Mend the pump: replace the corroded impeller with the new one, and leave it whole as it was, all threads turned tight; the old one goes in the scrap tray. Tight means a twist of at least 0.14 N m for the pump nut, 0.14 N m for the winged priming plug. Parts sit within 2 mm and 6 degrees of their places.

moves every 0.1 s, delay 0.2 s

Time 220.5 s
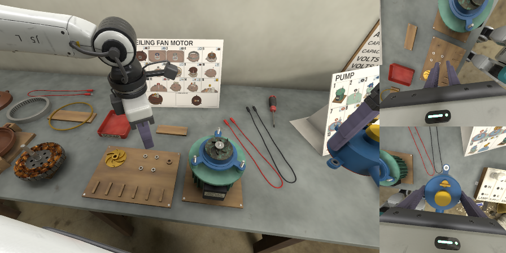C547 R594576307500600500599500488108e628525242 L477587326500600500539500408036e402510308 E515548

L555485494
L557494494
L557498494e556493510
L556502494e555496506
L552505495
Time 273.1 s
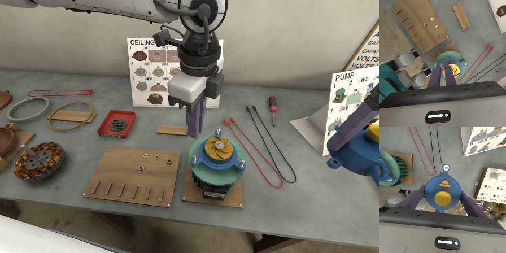C547 R594576307500600500599500488108e628525242 L510581322499600500537501593012e436502316 E515548

L519512498501485499500
L505514500e506503501
L499509500e499500500
L499503499500500499500
hold
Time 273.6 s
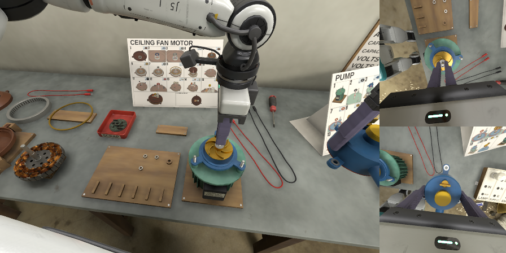C547 R594576307500600500599500488108e628525242 L520587321500600500513500599012e447503316 E515548

hold
L499503500
L499507500
L499508500e502500500
L499506500e502498499
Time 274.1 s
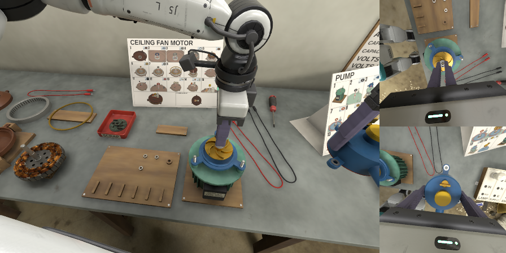C547 R594576307500600500599500488108e628526242 L520589321500600500512500599012e447503316 E515548

hold
L499501499
hold
hold
L499500500500523500500
L499500500500545500500
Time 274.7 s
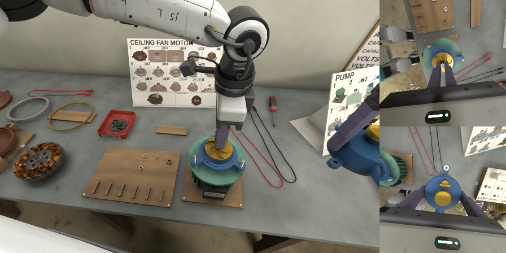C547 R594576307500600500599500488108e628526242 L520590321500600500512500599012e447503316 E515548

L499500500500551500500
L499500500500552500500
L499500500501552500500
L499500500501552500500
L500500500500552500500
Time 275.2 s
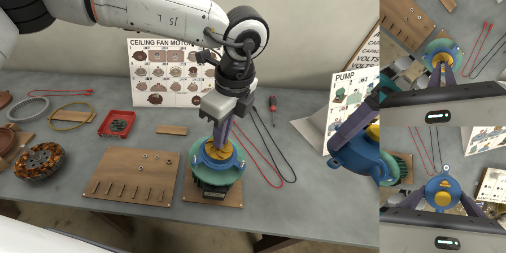C547 R594576307500600500599500488108e628525242 L520590321500600500588500548012e446509318 E515548

L500500500500552500500
L500500500501552500500
L500500500500552500500
L500500500500553500500e499504501
L500500499500553500500
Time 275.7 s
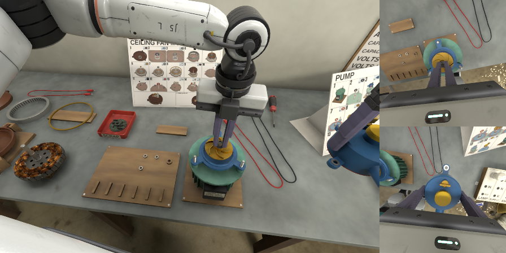C547 R594576307500600500599500488108e628526242 L520590321500600500592500461012e446514320 E515548

L500500499500552500500
L500500499500552499500
L499500499500552499500
L499500499500552500500
L499500499500552500500
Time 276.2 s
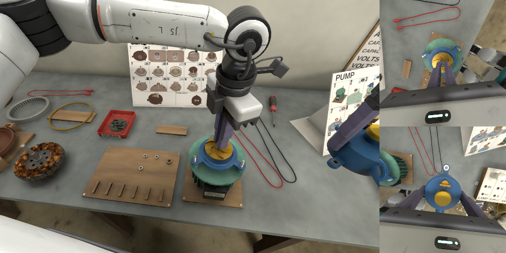C547 R594576307500600500599500488108e628525242 L521590321500600500516500401012e445518321 E515548

L499500499500552500500
L499500499500552500500
L499500499500552500500e500503501
L499500499500553500500
L499500499500553500500
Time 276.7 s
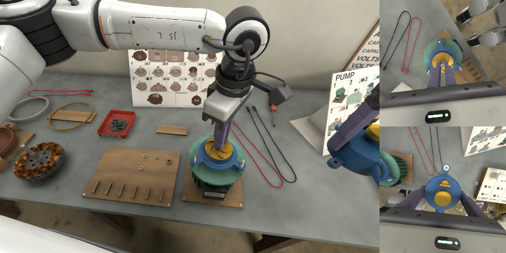C547 R594576307500600500599500488108e628525242 L521590321500600500425500433012e445521322 E515548

L499500499500552500500
L499500499500552500500
L499500500500552500500
L499500500500548500500
L499500500501530500500
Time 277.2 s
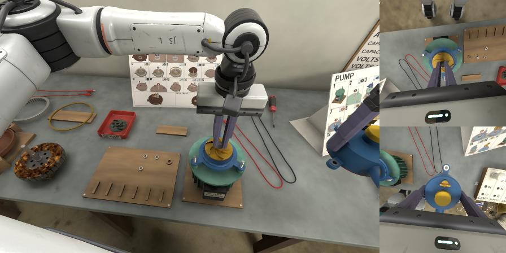C547 R594577307500600500599500488108e628526242 L520591321500600500404500528012e445524322 E515548

hold
L499500499500501500500
hold
L499500499500500500510
L499500499500500500506
hold
